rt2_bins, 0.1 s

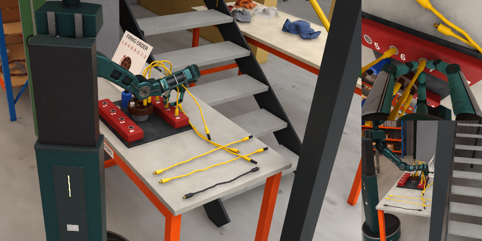R 446 -344 946, 9 36 -93, -93 -31 -20, 20, tips 0 -18 151, 17 10 151, -16 9 151. Base. Camera -1489 -390 1952, 87 -1 -50, 2 -100 6

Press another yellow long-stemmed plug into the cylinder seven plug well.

0 127 122 137 128 128 128 214 128 127 128 129 128 129 128 128 128 128 128 128
